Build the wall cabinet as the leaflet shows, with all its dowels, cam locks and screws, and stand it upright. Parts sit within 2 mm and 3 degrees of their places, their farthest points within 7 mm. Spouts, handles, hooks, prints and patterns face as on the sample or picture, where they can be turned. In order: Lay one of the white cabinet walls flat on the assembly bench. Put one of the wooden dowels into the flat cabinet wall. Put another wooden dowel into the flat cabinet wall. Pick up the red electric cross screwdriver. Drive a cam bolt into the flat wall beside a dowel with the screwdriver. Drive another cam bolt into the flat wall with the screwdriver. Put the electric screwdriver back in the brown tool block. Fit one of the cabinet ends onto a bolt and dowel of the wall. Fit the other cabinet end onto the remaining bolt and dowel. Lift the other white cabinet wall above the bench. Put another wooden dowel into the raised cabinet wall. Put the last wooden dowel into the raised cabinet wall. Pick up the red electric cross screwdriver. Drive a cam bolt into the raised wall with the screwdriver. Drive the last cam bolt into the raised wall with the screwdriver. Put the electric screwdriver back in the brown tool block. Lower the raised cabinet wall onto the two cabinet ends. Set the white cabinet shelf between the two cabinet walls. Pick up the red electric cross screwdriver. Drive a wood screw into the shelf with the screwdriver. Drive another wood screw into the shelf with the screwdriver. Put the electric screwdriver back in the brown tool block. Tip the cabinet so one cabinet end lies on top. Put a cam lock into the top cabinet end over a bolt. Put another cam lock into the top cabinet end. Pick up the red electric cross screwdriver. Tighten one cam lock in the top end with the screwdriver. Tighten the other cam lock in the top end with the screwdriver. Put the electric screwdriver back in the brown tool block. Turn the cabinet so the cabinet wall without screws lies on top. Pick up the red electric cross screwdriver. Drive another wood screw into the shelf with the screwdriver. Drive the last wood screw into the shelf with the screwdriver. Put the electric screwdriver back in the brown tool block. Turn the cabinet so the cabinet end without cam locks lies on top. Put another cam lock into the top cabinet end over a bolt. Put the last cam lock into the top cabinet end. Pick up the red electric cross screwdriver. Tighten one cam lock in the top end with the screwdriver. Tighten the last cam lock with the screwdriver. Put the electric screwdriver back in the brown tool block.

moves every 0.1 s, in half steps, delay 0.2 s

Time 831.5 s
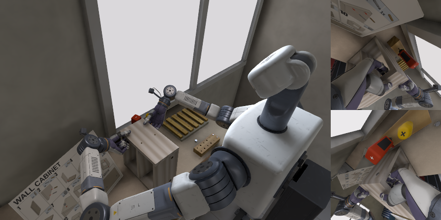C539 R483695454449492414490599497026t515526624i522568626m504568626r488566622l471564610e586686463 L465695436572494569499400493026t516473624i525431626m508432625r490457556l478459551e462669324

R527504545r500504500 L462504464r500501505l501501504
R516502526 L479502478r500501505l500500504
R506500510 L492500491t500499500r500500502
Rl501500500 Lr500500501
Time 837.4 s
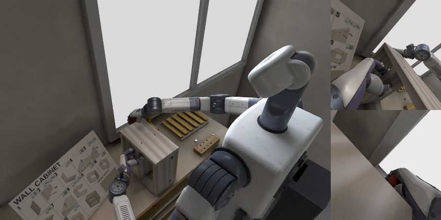C539 R469719477497600503416496553062t515508624i521585626m504585625r487586622l473588610e574669470 L479710421571517568569500427023t515472625i523434626m506435625r490460566l479461560e496695297

L498500501
hold
hold
Rt501501500
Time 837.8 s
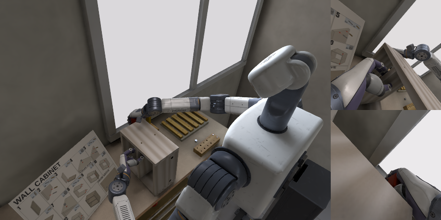C539 R469719477497600504415496553062t515508624i521585626m504585625r487586622l473588610e574669470 L479710421571517568569500427023t515472625i523434626m506435625r490460566l479461560e496695297

hold
hold
Ri500497500m500495500r500495500l500497500
Rt499500500
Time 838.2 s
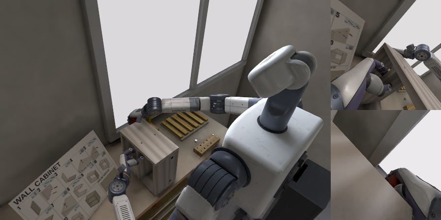C539 R469719477497600504415496553062t515508624i521585626m504585625r487586622l473588610e574669470 L479710421571517568569500427023t515472625i523434626m506435625r490460566l479461560e496695297

Ri500496500m500495500r500495500l500497499
Ri500496500m500495500r500495500l500497499
Ri500495500m500495500r500495500l500496500
Ri500494500m500495500r500495500l499495500
